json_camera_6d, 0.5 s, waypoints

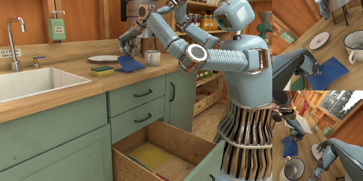R 88 -345 1136, 0 95 32, -100 1 -2, 108, tips 16 23 126, 25 155 127, 7 155 127, -11 156 122, -28 156 103. L -33 -183 1025, 12 97 22, 71 7 -70, 0, tips 16 -74 126, 18 -92 127, 7 -68 73, -9 -63 65, -21 -61 57. Camera 1113, 0 -95 -32
{"right": {"position": [0.088, -0.345, 1.136], "rotation": [0.026, 0.324, -0.946, -1.000, 0.009, -0.025], "gripper": 0.108, "thumb": [0.016, 0.023, 0.126], "index": [0.025, 0.155, 0.127], "middle": [0.007, 0.155, 0.127], "ring": [-0.011, 0.156, 0.122], "little": [-0.028, 0.156, 0.103]}, "left": {"position": [-0.033, -0.183, 1.025], "rotation": [0.690, -0.236, 0.684, 0.714, 0.067, -0.697], "gripper": 0.000, "thumb": [0.016, -0.074, 0.126], "index": [0.018, -0.092, 0.127], "middle": [0.007, -0.068, 0.073], "ring": [-0.009, -0.063, 0.065], "little": [-0.021, -0.061, 0.057]}}

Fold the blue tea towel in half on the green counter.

{"right": {"position": [0.088, -0.345, 1.136], "rotation": [0.027, 0.323, -0.946, -1.000, 0.008, -0.025], "gripper": 0.108, "thumb": [0.016, 0.023, 0.126], "index": [0.025, 0.155, 0.127], "middle": [0.007, 0.155, 0.127], "ring": [-0.011, 0.156, 0.122], "little": [-0.028, 0.156, 0.103]}, "left": {"position": [-0.063, -0.154, 1.067], "rotation": [0.689, -0.234, 0.685, 0.723, 0.158, -0.673], "gripper": 0.000, "thumb": [0.017, -0.075, 0.125], "index": [0.018, -0.089, 0.126], "middle": [0.007, -0.068, 0.073], "ring": [-0.010, -0.063, 0.065], "little": [-0.020, -0.061, 0.057]}}
